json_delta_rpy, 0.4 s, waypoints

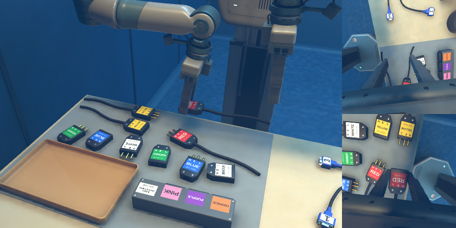R 468 -102 73, 3 -15 -99, -99 -12 -1, 50. L 515 143 209, 0 6 -100, 100 10 0, 64. Base. Camera 1201 186 588, -74 -34 -57, -42 91 0

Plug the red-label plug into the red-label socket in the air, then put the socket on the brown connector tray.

{"right": {"position": {"x": 18.7, "y": -19.6, "z": 59.2}, "rotation": {"roll": -0.3, "pitch": 0.3, "yaw": -23.5}, "grip": 0.31}, "left": {"position": {"x": 3.7, "y": -25.9, "z": -15.0}, "rotation": {"roll": 0.6, "pitch": 0.3, "yaw": 21.1}}}
